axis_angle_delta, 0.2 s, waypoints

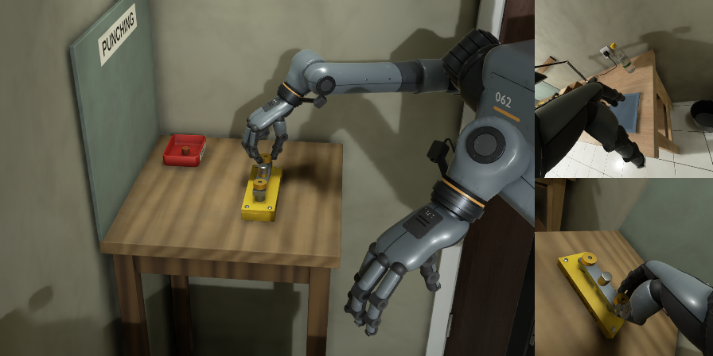R 319 -562 80, 1 0 -100, 98 -19 0, 19, tips 16 29 123, 25 65 124, 6 65 124, -14 43 56. L 483 147 254, 0 0 -100, -100 0 0, 96, tips 17 13 122, 29 -106 123, 6 -107 125, -18 -107 121. Base. Camera 932 684 822, -38 -78 -50, -90 44 0

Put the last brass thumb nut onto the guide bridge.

right position: -0.2 0.0 -0.2; rotation: 0.00 0.00 -1.00 19.5; gripper: 0.5; thumb: 0.3 2.2 -0.7; index: -0.1 -1.2 -0.4; middle: 0.0 -1.2 -0.5; ring: 0.0 -0.1 0.1
left position: 0.0 0.0 0.0
base: 0.0 0.0 0.0
